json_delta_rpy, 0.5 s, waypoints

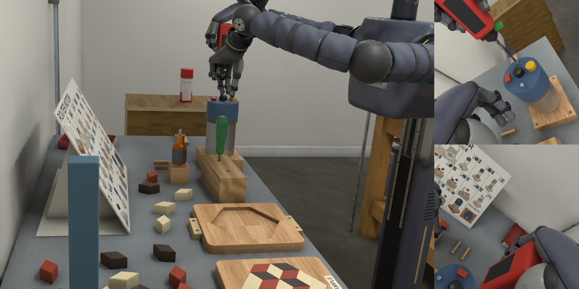R 515 -209 357, 1 1 -100, 98 -19 1, 36, tips 15 21 124, 20 72 126, 4 72 125, -13 70 121, -28 87 110. L 562 -52 259, 0 0 -100, -1 100 0, 30, tips 15 -25 124, 24 -69 125, 7 -69 125, -10 -40 66, -21 -39 59. Base. Camera 1144 1195 509, -39 -88 -28, -92 39 7

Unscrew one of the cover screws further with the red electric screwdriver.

{"right": {"position": {"x": -0.5, "y": 0.3, "z": -6.3}, "rotation": {"roll": 0.0, "pitch": 0.2, "yaw": 0.0}, "grip": 0.22, "thumb": {"thumb_x": 1.1, "thumb_y": 39.0, "thumb_z": -15.0}, "index": {"index_x": 0.1, "index_y": -24.0, "index_z": -7.6}, "middle": {"middle_x": 0.5, "middle_y": -13.9, "middle_z": -4.9}, "ring": {"ring_x": 0.9, "ring_y": -6.0, "ring_z": -1.6}, "little": {"little_x": 0.0, "little_y": 0.2, "little_z": 0.2}}, "left": {"position": {"x": 0.3, "y": -0.1, "z": -0.4}, "thumb": {"thumb_x": 0.1, "thumb_y": 0.1, "thumb_z": 0.0}, "index": {"index_x": -0.6, "index_y": 0.2, "index_z": 0.0}, "middle": {"middle_x": 0.2, "middle_y": -0.3, "middle_z": 0.1}, "ring": {"ring_x": 0.0, "ring_y": 0.0, "ring_z": 0.1}, "little": {"little_x": 0.2, "little_y": 0.0, "little_z": 0.0}}}
